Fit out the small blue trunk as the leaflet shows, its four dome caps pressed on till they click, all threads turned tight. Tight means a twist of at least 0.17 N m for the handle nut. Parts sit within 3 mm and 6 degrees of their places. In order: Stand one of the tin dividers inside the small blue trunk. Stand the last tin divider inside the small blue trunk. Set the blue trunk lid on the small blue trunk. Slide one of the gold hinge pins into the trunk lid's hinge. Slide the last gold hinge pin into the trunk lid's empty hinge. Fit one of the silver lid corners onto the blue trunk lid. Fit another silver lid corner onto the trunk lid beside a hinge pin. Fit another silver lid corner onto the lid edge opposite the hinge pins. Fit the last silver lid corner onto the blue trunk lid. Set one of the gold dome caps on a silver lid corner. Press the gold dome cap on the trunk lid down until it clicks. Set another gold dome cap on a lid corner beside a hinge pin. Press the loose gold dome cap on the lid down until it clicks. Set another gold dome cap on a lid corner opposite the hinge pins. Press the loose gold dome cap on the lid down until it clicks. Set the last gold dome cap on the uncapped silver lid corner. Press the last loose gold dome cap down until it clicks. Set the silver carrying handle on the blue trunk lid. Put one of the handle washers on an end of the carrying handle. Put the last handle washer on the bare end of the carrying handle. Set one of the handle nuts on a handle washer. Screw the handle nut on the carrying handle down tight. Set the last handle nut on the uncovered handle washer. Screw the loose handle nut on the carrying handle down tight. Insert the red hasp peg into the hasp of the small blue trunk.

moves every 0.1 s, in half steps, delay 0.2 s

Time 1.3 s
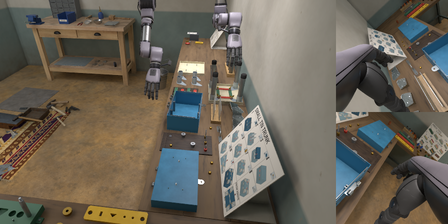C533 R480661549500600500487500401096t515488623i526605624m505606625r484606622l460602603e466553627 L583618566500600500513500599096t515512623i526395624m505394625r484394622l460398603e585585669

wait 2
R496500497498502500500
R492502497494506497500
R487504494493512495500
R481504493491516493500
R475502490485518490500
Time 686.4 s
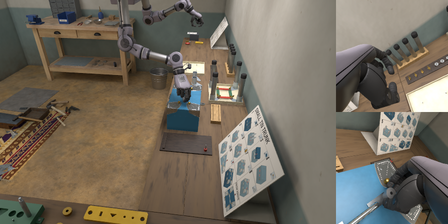C533 R521664539500600500536500407019t515528625i522562626m505562626r489540566l473538559e436603592 L557616752505600500400505505007t515469608i522438609m505457574r489460566l473462559e457601767

R500502500t503527490i499489495m500490494r500500497l500500497
Rt503532487i499485494m500488494
R502498498500510500500r500500497l500500498
R502498498500522500500t504531487i499484494m500488494r500500497l500500498
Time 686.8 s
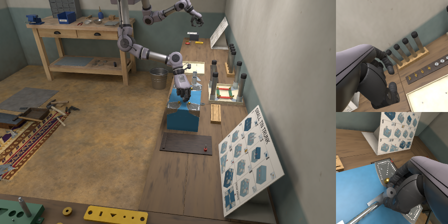C533 R521664539500600500536500407016t515530624i522561625m505559624r489540563l473538557e436603592 L557616753505600500400505505007t515469608i522438609m505457574r489460566l473462559e457601767

R500498498498534500500l500500498
R499498496498542500500r500500497l500500498
R499500496500538500500
R501498496500528500500t507530488m500488495r500501497l500501498
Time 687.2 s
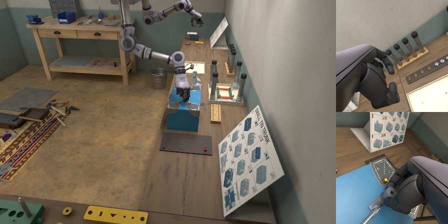C533 R521664539500600500514500401015t512530624i522561625m505559624r489540560l473538555e442603595 L557616753505600500400505505007t515469608i522438609m505457574r489460566l473462559e457601767

R500498498500514502500
Rt510529488i499486495m500489495r500501498l500501498
hold
Rt510528489i499487495m500489495r500501499l500501499
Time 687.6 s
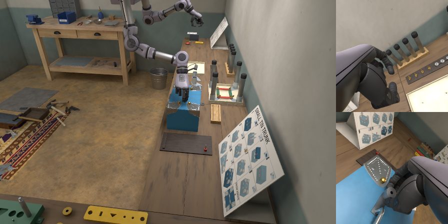C533 R521664539500600500501500400015t511530624i522560625m505559624r488541557l473539552e446603596 L557616752505600500400505505007t515469608i522438609m505457574r489460566l473462559e457601767

R502500498500504500500t510527490m500490496r500502499l500501499
R502500498500510500500
R502498498500518500500i499488496
R502498498500522500500t510527490
R502500498498520500500
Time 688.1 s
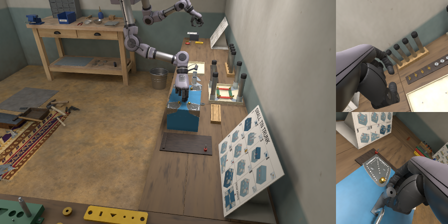C533 R521664539500600500497500400015t512530624i522561625m505559624r488543555l472540551e447603596 L557616752505600500400505505007t515469608i522438609m505457574r489460566l473462559e457601767

R504500497498512500500
Rt510525491m500495497
R504498497500502498500m500495498
R504498497t510524491m500496498
